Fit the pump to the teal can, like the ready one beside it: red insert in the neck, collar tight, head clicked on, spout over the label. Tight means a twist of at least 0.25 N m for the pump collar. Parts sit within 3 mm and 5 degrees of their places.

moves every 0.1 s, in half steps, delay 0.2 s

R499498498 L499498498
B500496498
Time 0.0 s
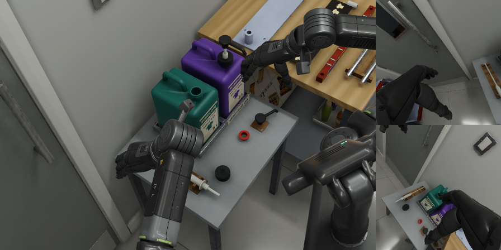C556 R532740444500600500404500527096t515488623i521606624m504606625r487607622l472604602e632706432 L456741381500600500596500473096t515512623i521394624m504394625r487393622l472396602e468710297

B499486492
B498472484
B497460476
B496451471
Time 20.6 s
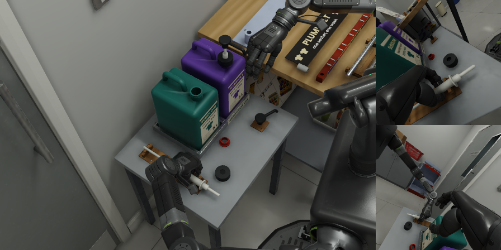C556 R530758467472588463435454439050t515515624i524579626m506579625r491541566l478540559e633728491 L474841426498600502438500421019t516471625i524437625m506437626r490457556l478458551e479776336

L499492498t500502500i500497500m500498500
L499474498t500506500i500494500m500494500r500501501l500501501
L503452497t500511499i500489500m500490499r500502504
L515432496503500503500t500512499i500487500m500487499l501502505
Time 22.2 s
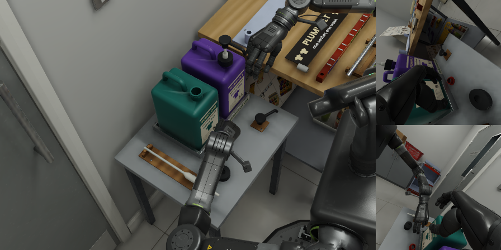C556 R530758467472588463435454439050t515515624i524579626m506579625r491541566l478540559e633728491 L502822452465590526440500420049t515486624i524421625m506421625r490460566l478461559e481773346

L505556542
L497566518
L495556505502500501500
L496534501
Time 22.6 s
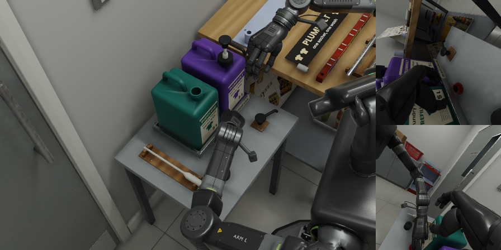C556 R530758467472588463435454439050t515515624i524579626m506579625r491541566l478540559e633728491 L504831462460587529440500420049t515486624i524421625m506421625r490460566l479461560e488777355

hold
L501500498
hold
hold
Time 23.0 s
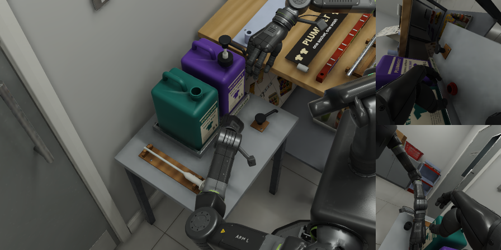C556 R530758467472588463435454439050t515515624i524579626m506579625r491541566l478540559e633728491 L504836463460586530440500420049t515486624i524421625m506421625r490460566l479461560e490779355

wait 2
Lt500503501i499495501m500504498
Lt499511502i496487502m499520488
Lt500519501i495482501m499533468
Lt500521498i494480497m500527459
Lt500515497i494487497m501514468
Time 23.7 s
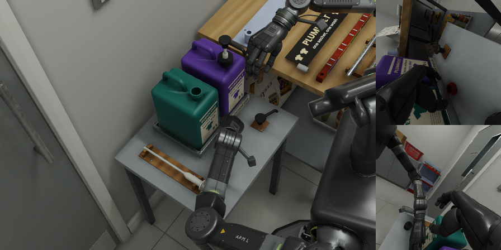C556 R530758467472588463435454439050t515515624i524579626m506579625r491541566l478540559e633728491 L504836463460586530440500420055t515493626i522411627m505436617r490460566l479461560e490779355

Lm501503482
Lm501500492
hold
hold
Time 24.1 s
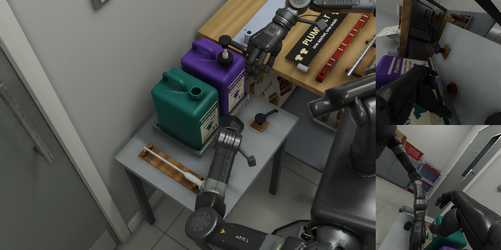C556 R530758467472588463435454439050t515515624i524579626m506579625r491541566l478540559e633728491 L503836463460586530440500420071t515511623i515394624m506457577r490460566l479461560e490779355

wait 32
Lt500490502i500511502
L501496498t500485502i500516502
Lt500485501i500515501
L499496498t500490500i500511500
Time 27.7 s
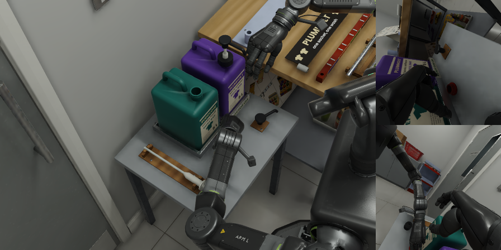C556 R530758467472588463435454439050t515515624i524579626m506579625r491541566l478540559e633728491 L504836463460586530440500420058t515503625i515405626m506456575r490460566l479461560e490779355

Lt500491500i500511500
Lt500488500i500510500
Lt500496500i500503500m500500499r500500499
Lt500502500i500501500r500501500
